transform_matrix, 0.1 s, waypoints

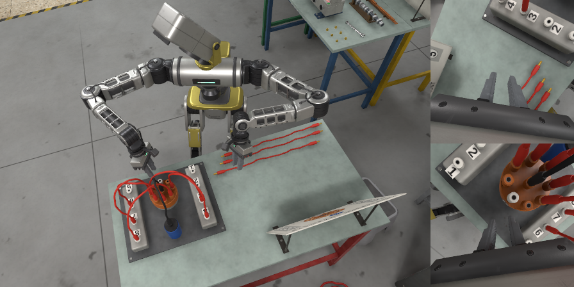R 449 -213 139, 17 22 -96, 98 -9 15, 24. L 412 146 163, 35 -6 -93, -73 -64 -24, 24. Base. Camera 1050 191 1275, -55 -11 -83, -9 99 -7
right matrix: 0.051 0.984 0.170 0.449 0.972 -0.088 0.219 -0.213 0.231 0.154 -0.961 0.139; gripper: 0.024
left matrix: 0.580 -0.734 0.354 0.412 -0.769 -0.636 -0.058 0.146 0.267 -0.239 -0.934 0.163; gripper: 0.024
base: 0.000 0.000 0.000

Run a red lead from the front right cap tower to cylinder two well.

right matrix: -0.070 0.992 0.107 0.417 0.991 0.081 -0.107 -0.104 -0.114 0.099 -0.989 0.120
left matrix: 0.435 -0.895 0.104 0.381 -0.895 -0.417 0.156 0.292 -0.097 -0.161 -0.982 0.123
